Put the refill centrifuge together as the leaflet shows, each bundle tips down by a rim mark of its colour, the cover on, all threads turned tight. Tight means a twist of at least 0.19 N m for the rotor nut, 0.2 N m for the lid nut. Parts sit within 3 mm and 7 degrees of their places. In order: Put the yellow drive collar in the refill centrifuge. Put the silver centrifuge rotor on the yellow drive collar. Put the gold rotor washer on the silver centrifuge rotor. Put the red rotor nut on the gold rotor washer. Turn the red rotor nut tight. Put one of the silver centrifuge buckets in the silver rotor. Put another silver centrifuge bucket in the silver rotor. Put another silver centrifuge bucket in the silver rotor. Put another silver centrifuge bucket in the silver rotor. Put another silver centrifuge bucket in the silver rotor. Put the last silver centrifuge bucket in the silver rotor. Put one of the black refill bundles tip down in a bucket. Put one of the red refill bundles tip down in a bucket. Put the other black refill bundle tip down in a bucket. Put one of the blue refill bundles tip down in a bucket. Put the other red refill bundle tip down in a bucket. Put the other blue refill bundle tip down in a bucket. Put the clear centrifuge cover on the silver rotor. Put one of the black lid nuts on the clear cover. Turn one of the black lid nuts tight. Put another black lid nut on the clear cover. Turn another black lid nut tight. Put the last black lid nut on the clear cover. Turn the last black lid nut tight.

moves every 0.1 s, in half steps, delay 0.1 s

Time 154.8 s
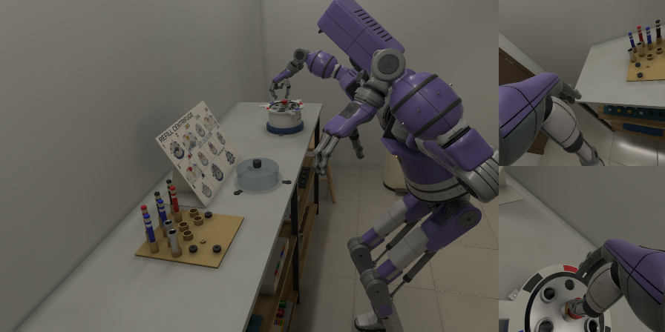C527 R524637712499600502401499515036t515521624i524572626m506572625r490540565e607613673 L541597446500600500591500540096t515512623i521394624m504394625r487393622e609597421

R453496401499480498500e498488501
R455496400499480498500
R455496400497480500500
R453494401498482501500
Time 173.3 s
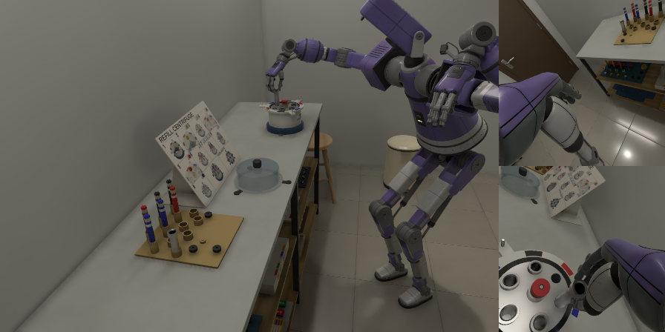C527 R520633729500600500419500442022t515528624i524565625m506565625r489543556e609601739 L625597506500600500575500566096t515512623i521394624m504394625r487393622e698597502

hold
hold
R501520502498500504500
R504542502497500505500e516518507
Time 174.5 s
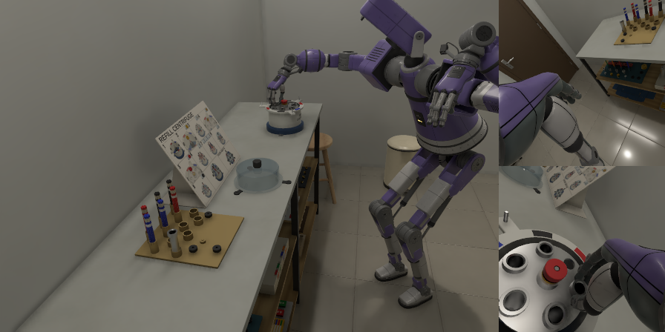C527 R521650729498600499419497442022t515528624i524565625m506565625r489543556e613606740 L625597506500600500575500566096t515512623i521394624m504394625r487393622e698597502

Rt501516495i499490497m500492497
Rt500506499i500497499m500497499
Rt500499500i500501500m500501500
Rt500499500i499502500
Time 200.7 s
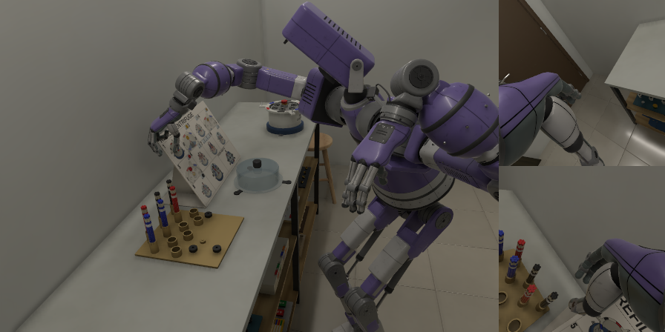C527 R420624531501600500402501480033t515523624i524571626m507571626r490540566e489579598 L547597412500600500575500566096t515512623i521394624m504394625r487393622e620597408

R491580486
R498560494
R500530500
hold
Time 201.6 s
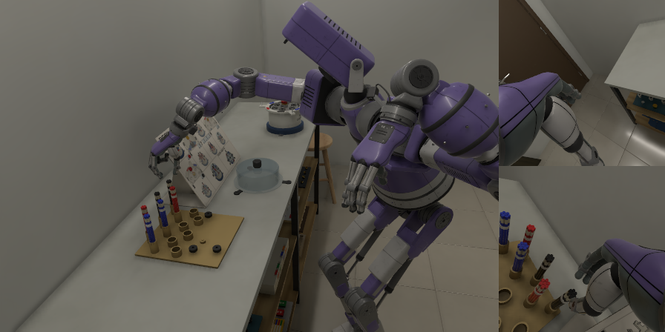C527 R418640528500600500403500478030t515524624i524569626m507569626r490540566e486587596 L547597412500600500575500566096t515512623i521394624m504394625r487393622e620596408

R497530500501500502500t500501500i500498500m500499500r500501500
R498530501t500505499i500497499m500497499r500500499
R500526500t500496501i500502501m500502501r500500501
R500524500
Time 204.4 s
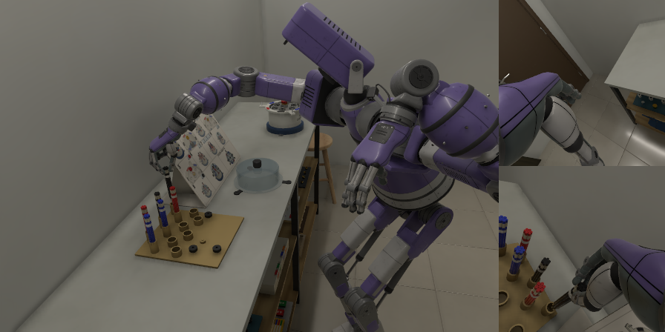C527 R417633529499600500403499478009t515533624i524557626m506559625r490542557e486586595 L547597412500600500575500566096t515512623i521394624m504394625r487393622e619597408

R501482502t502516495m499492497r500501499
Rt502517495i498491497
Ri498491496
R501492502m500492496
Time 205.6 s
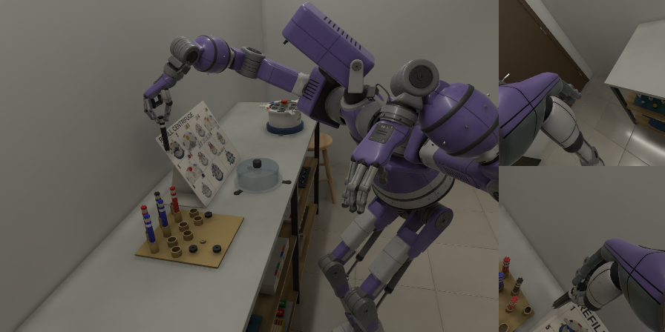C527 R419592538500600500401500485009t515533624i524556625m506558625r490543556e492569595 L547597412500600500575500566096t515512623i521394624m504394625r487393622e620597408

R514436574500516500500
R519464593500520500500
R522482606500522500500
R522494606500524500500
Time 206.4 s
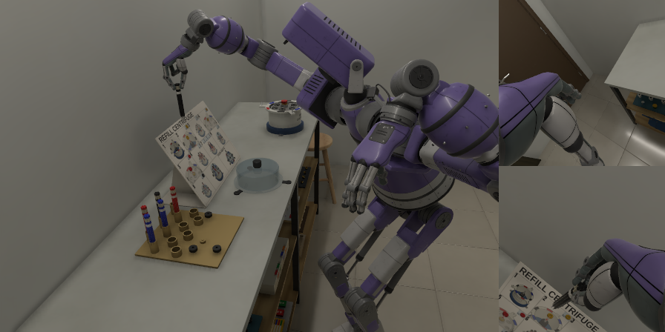C527 R428580579499600500401499515009t515533624i524556625m506558625r490543556e504567616 L547597412500600500575500566096t515512623i521394624m504394625r487393622e620597408

R530500602502524499500
R532500603502524499500
R534502601500524497500
R536502605500524497500
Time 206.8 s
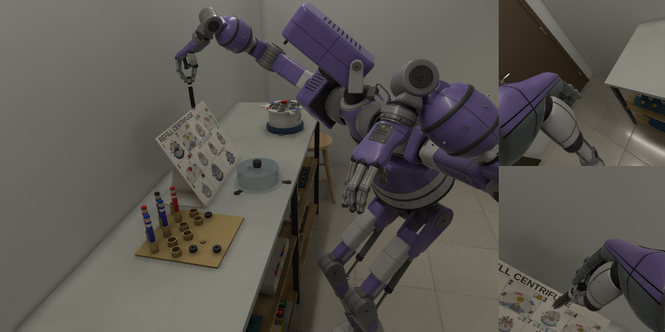C527 R435580602499600500406499533009t515533624i524556625m506558625r490543556e511571627 L547597412500600500575500566096t515512623i521394624m504394625r487393622e620597408

R540504602502524499500
R541508598501522502500
R544514598500524500500
R546518597502524499500
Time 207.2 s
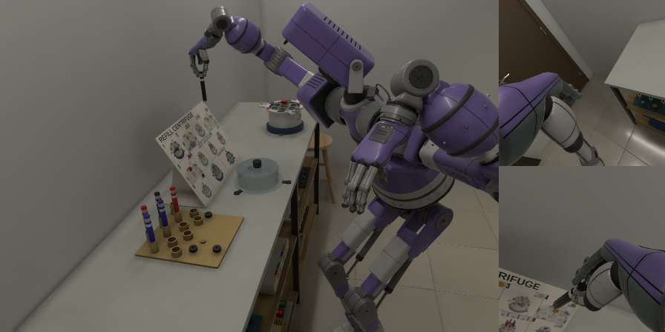C527 R444581624499600500413499549009t515533624i524556625m506558625r490543556e519578636 L547597412500600500575500566096t515512623i521394624m504394625r487393622e620597408

R547522596502524499500
R549524592502524499500
R552524592502524499500
R555522592500524500500
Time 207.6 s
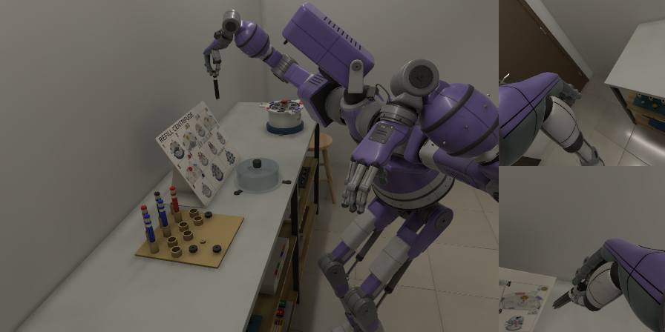C527 R455586645500600500423500564009t515533624i524556625m506558625r490543556e527587642 L547597412500600500575500566096t515512623i521394624m504394625r487393622e620597408

R557522588500522500500
R558524587502522499500
R555522577502522499500
R551518569502520499500
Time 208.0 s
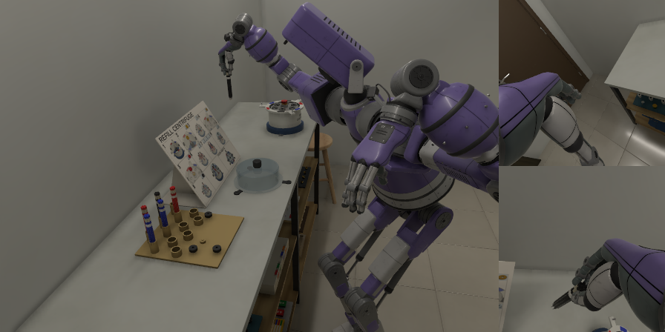C527 R468591664500600500436500577009t515533624i524556625m506558625r490543556e532598646 L547597412500600500575500566096t515512623i521394624m504394625r487393622e620597408

R553518568502520499500e539512512 Le498500501
R558520574502520499500e539514512
R566522581502522499500e533520509
R570524580500524500500e531526506
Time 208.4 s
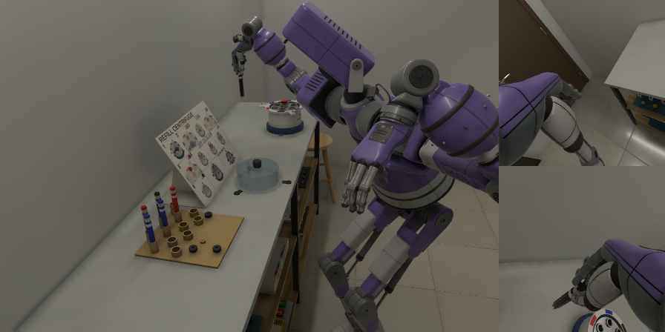C527 R480596680500600500448500586009t515533624i524556625m506558625r490543556e540603648 L547597412500600500575500566096t515512623i521394624m504394625r487393622e619597408

R572522578500524500500
R572522578502522499500
R571522574502522499500
R575524576502524499500
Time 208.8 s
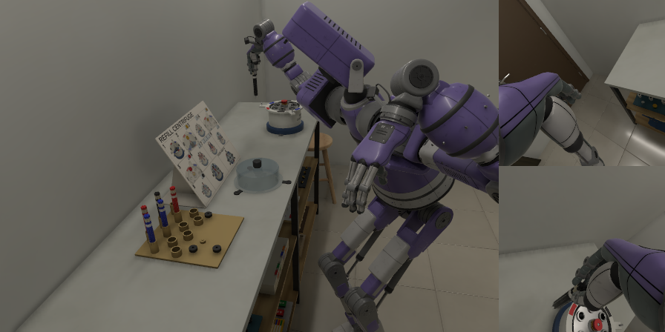C527 R496601698500600500464500593009t515533624i524556625m506558625r490543556e546608649 L547597412500600500575500566096t515512623i521394624m504394625r487393622e619597408

R576524574502524499500
R576524574502522499500e523506502
R575522573502522499500e521500504 Le504496502
R578522573502522499500e517496502
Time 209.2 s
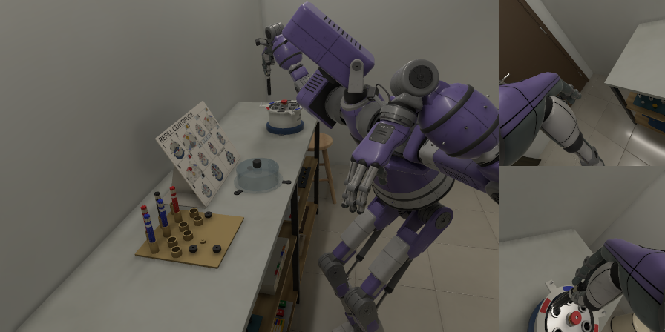C527 R513606714500600499481501598009t515533624i524556625m506558625r490543556e550610649 L547597412500600500575500566096t515512623i521394624m504394625r487393622e619597408

R574522569503522500500
R573526567503522500500
R557530554502516499500
R535534536502510499500
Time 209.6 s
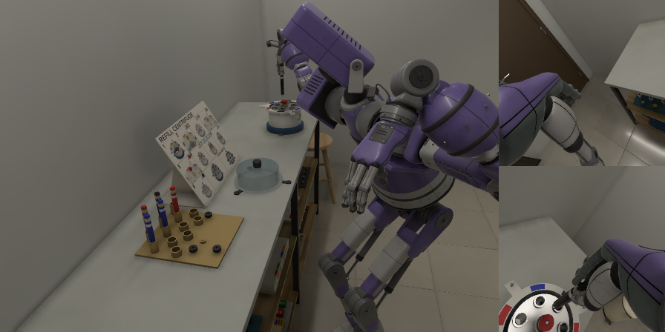C527 R530612729500600499497501600009t515533624i524556625m506558625r490543556e553609650 L547597412500600500575500566096t515512623i521394624m504394625r487393622e620597408

R518528519502506499500t503518494i497491497
R506516508
hold
hold
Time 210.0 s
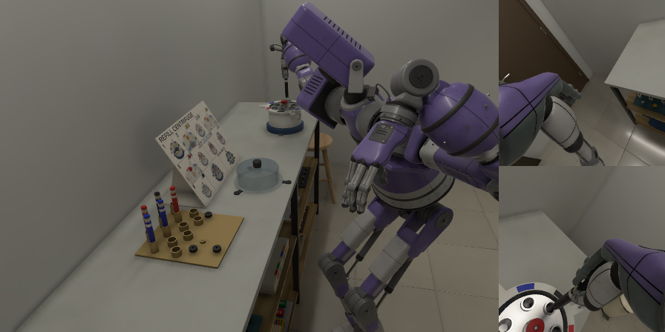C527 R533617732500600500501500600009t515533624i524557626m506558625r490543556e554609650 L547597412500600500575500566096t515512623i521394624m504394625r487393622e620597408

hold
R497500500
R496504501
R493506501
R494510502
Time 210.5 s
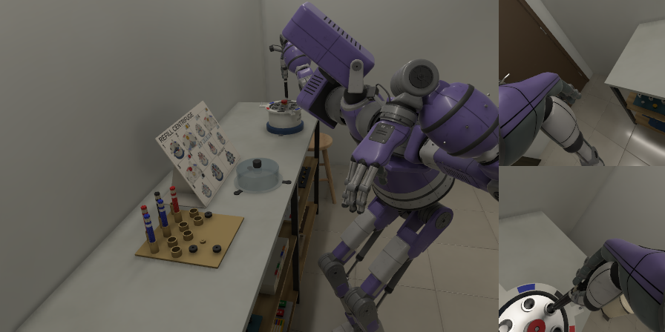C527 R533617733501600500501500600009t515533624i524557626m506558625r490543556e554610650 L547597412500600500575500566096t515512623i521394624m504394625r487393622e620597408

R497510500
R500510500
R500510500
R500512500
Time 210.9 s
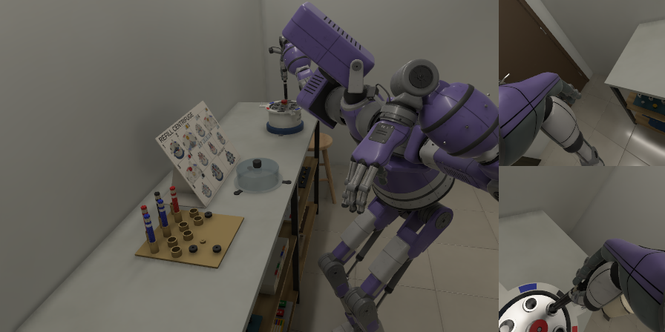C527 R532620733501600500501500600009t515533624i524557626m506558625r490543556e554611650 L547597412500600500575500566096t515512623i521394624m504394625r487393622e620597408

R500512500
R500510500
R500508500
R500506500
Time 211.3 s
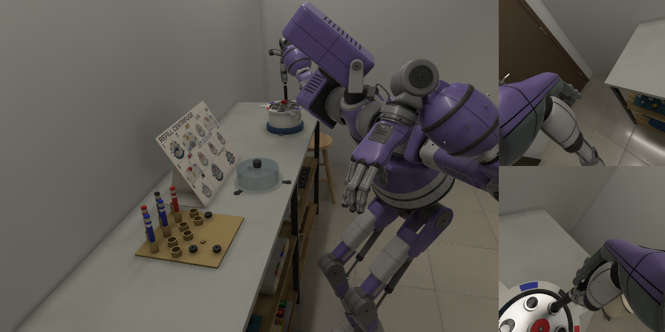C527 R532622733501600500501500600009t515533624i524557626m506558625r490543556e555613649 L547597412500600500575500566096t515512623i521394624m504394625r487393622e620597408

hold
hold
R505520496505500503500
R506544492507500505500
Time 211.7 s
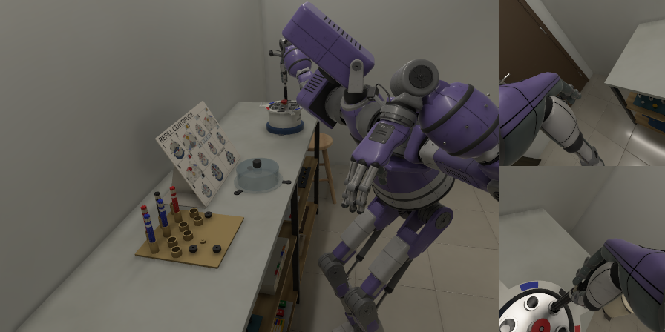C527 R532623733500600500501500600009t515533624i524557626m506558625r490543556e555613649 L547597412500600500575500566096t515512623i521394624m504394625r487393622e620597408

R505558493504500505500
R500556497
R500552500
R500544500
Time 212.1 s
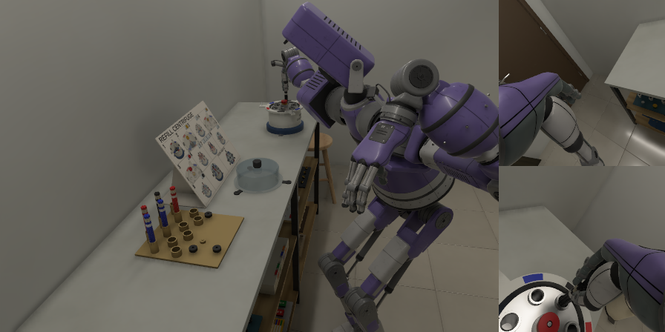C527 R533635732498600503501497600009t515533624i524557626m506558625r490543556e560624647 L547597412500600500575500566096t515512623i521394624m504394625r487393622e620597408

R502526499
hold
hold
hold
Rt501509497i499495498m500496498
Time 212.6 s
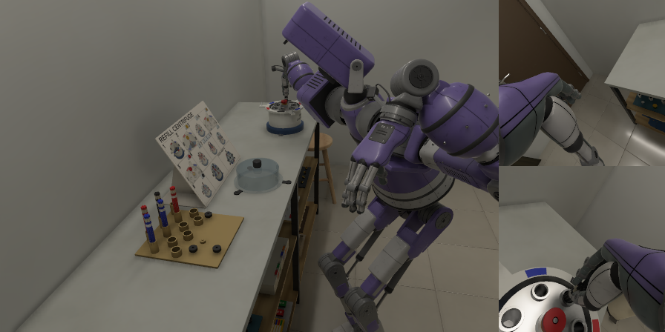C527 R533639732498600503501497600009t515533624i524557626m506558625r490543556e561628646 L547597412500600500575500566096t515512623i521394624m504394625r487393622e620597408

Rt500501500i500499500m500499500
Rt500499500i500501500m500501500
Rt500499500i500502500m500502500
Rt500498500i500502500m500502500
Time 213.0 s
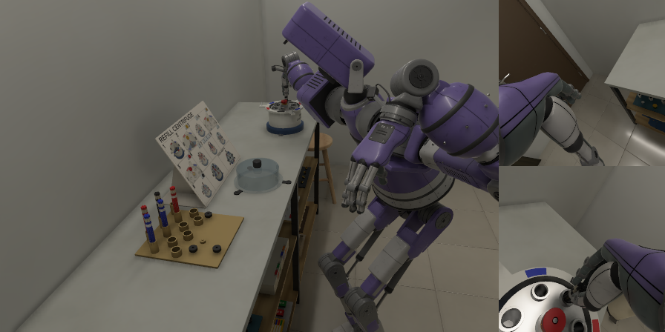C527 R533639732498600503501497600012t515531625i524558626m506560626r490543556e561627646 L547597412500600500575500566096t515512623i521394624m504394625r487393622e620597408

Rt500498500i500503500m500503500
Rt500494500i499510500m500507500r500499504
Rt500495500i500508500m500506500r500498506
Rt500497500r500497507
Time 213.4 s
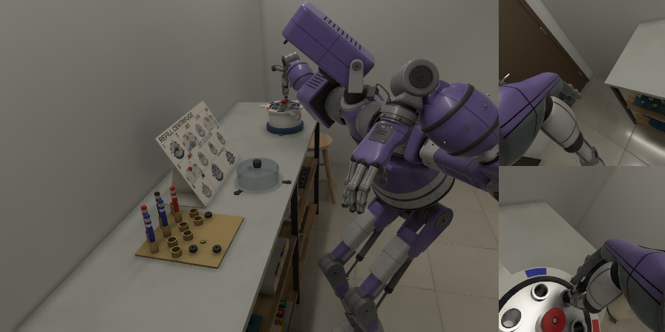C527 R533639732498600503501497600023t515527625i523565626m506565625r490542558e561627646 L547597412500600500575500566096t515512623i521394624m504394625r487393622e620597408

Rr500499505
Rr500500504
hold
R499484498
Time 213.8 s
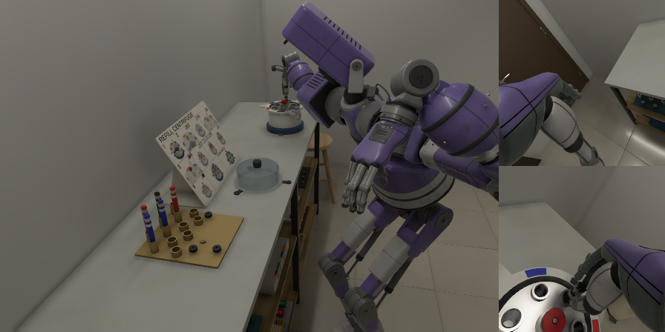C527 R533639732498600503501497600027t515526625i524568626m506568626r490540565e561627646 L547597412500600500575500566096t515512623i521394624m504394625r487393622e620597408

R497454497r500500501
R488440476502494499500
R471448446500484500500e507502499
R461466424499476498500e515518493
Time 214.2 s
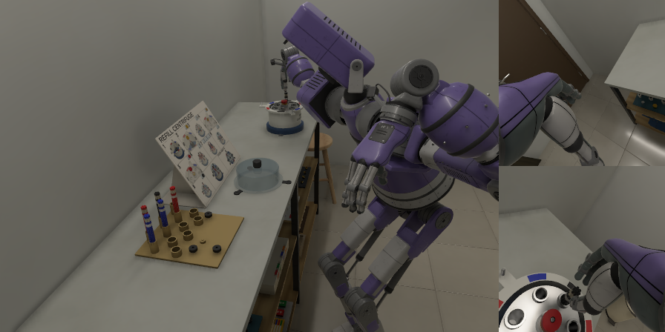C527 R531630728498600504497496600027t515526625i524568626m506568626r490540566e560625647 L547597412500600500575500566096t515512623i521394624m504394625r487393622e620597408

R456484412499474498500
R452496407499474498500
R451500406497472500500
R451500403497470500500
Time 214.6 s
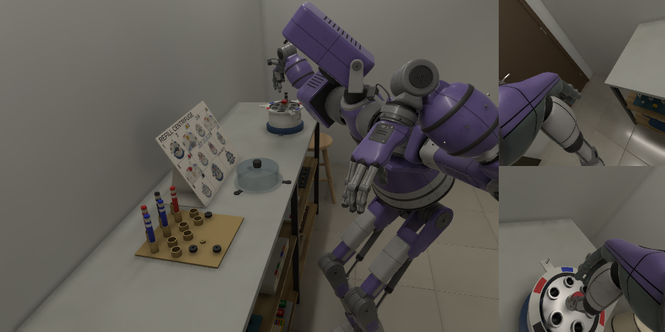C527 R521626708498600504478495597027t515526625i524568626m506568626r490540566e563631644 L547597412500600500575500566096t515512623i521394624m504394625r487393622e620597408

R452498407497472500500
R451498406497472500500e515506496
R451498406497472500500e534488503
R453500404497472500500e538478508
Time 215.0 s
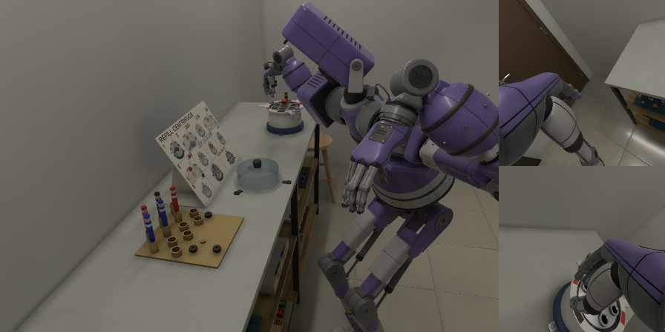C527 R510626688498600504458496591027t515526625i524568626m506568626r490540566e564635642 L547597412500600500575500566096t515512623i521394624m504394625r487393622e620597408

R451500406497472500500e532470510
R451498406497472500500e526462513
R450498404497470500500e523454515
R451498406497472500500e514448517
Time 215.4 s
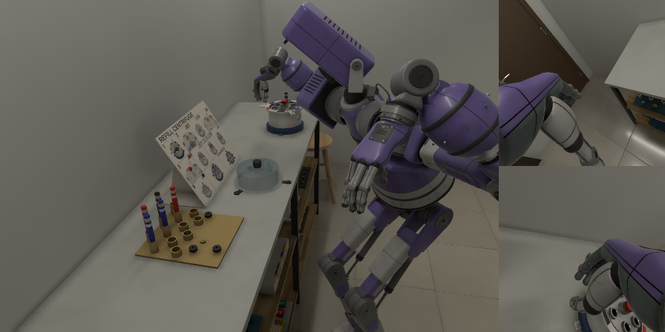C527 R500625667498600504440496580027t515526625i524568626m506568626r490540566e571628644 L547597412500600500575500566096t515512623i521394624m504394625r487393622e620596408

R451498403497472500500e501446517
R453498404497472500500e480460514
R451500406497472500500e459476510
R450500404497470500500e451480509
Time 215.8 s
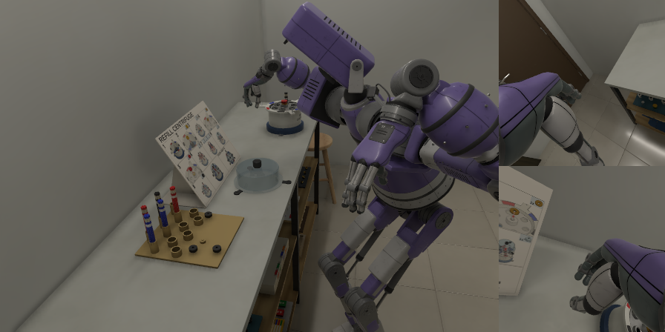C527 R489625646498600503424497565027t515526625i524568626m506568626r490540566e571618648 L547597412500600500575500566096t515512623i521394624m504394625r487393622e620597408

R451498406498470501500e447478507
R450496404498472501500e441472507
R452498407497474500500
R452498407499472498500
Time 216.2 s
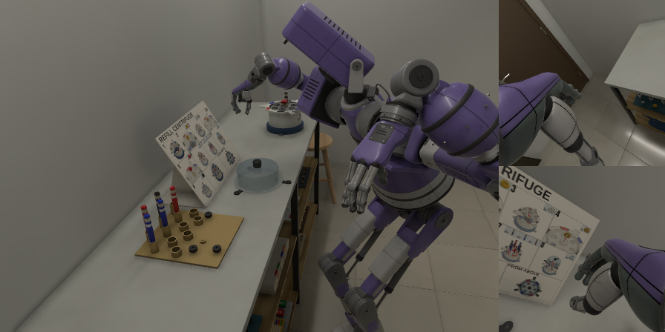C527 R478624625498600502412497548027t515526625i524568626m506568626r490540566e559612650 L547597412500600500575500566096t515512623i521394624m504394625r487393622e620597408

R452498407500472500500
R452498407500472500500
R451496406498472501500
R452496407497472500500
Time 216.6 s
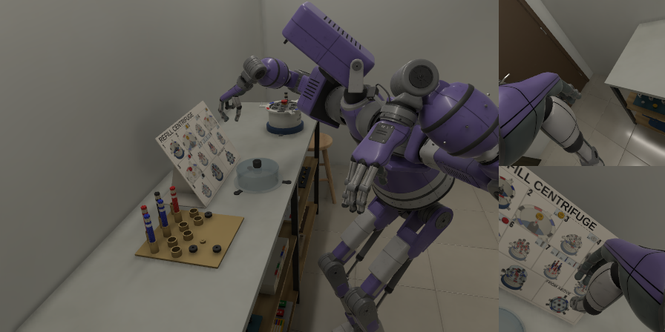C527 R468624605499600502404498528027t515526625i524568626m506568626r490540566e543605649 L547597412500600500575500566096t515512623i521394624m504394625r487393622e620596408

R451496406500472500500
R451498406500472500500
R451498406498472501500
R452498407498472501500
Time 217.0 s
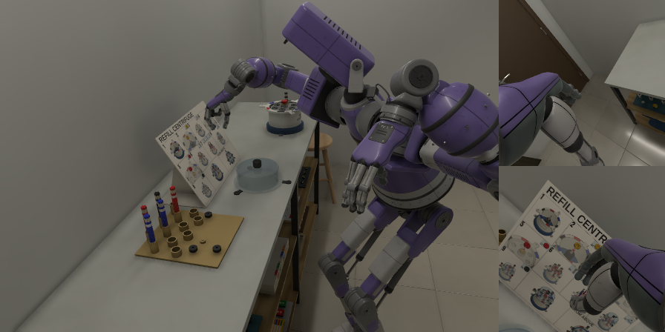C527 R457623584499600501400499507027t515526625i524568626m506568626r490540566e526595643 L547597412500600500575500566096t515512623i521394624m504394625r487393622e620596408

R454498409499472498500
R454498409499474498500e435474449
R451498408498474501500
R451498408498472501500
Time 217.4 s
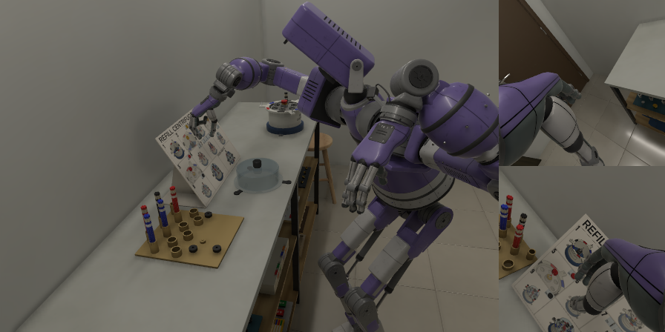C527 R447623563500600501401500486027t515526625i524568626m506568626r490540566e511588632 L547597412500600500575500566096t515512623i521394624m504394625r487393622e620597408

R451498408498472501500
R452506410498474501500
R452518410498474501500e450502432
R453528411498474501500
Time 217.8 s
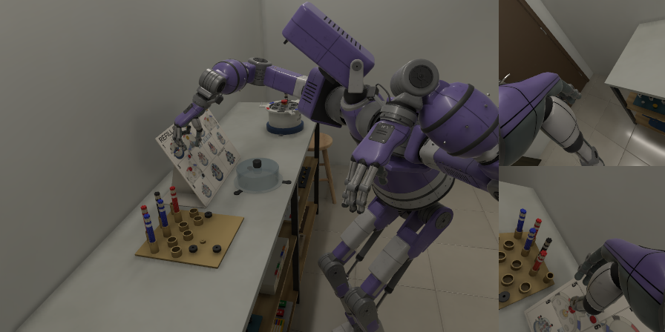C527 R436624543500600501406500466027t515526625i524568626m506568626r490540566e499583618 L547597412500600500575500566096t515512623i521394624m504394625r487393622e620597408

R453536414498474501500
R456542417498474501500
R459546425500476500500
R466546440500482500500
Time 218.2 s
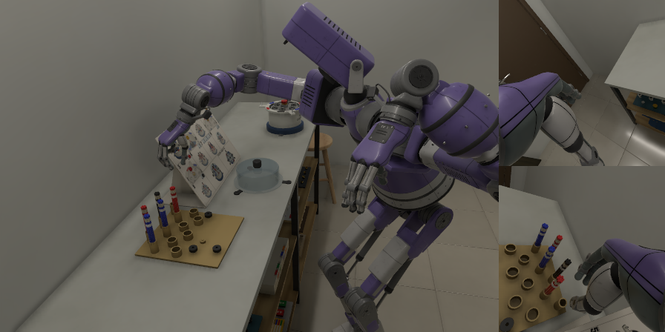C527 R427632524501600500415501448027t515526625i524568626m506568626r490540566e489585602 L547597412500600500575500566096t515512623i521394624m504394625r487393622e620597408

R478544464498490501500
R490532485
R495514497500498503500
hold
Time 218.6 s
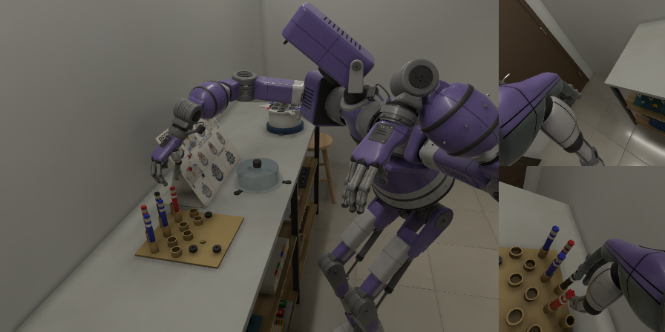C527 R423640516501600500418501442027t515526625i524568626m506568626r490540566e485589592 L547597412500600500575500566096t515512623i521394624m504394625r487393622e620597408

hold
hold
R503520500
R504538499497500500500e498522504
R504542499e497524503
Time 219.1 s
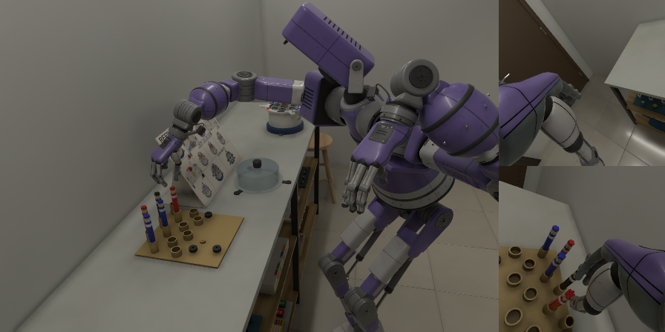C527 R423641516500600501419500442027t515526625i524568626m506568626r490540566e485590592 L547597412500600500575500566096t515512623i521394624m504394625r487393622e620597408

R500536500e498520501
R500522500
hold
hold
